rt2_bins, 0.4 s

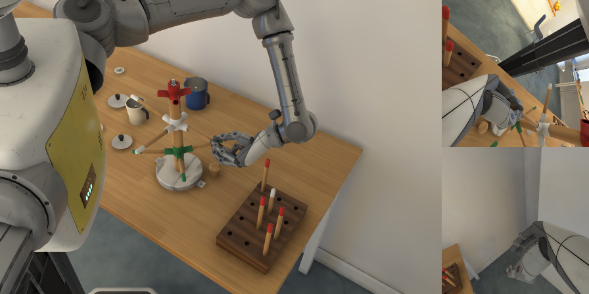R 466 -401 488, 5 64 -77, 100 -9 -1, 30, tips 15 28 134, 25 73 136, 7 74 135, -11 43 72. L 352 309 227, -82 54 -16, 34 70 63, 0, tips 17 -43 133, 25 -53 134, 7 -63 136, -11 -43 62. Base. Camera 330 -475 1026, 3 69 -72, 100 -1 3

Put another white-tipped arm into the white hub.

0 128 128 128 128 128 128 181 128 128 128 128 128 128 128 128 128 128 128 128 124 133 132 116 114 135 255 128 128 128 128 128 128 128 128 128 128 128 128 128 128 128
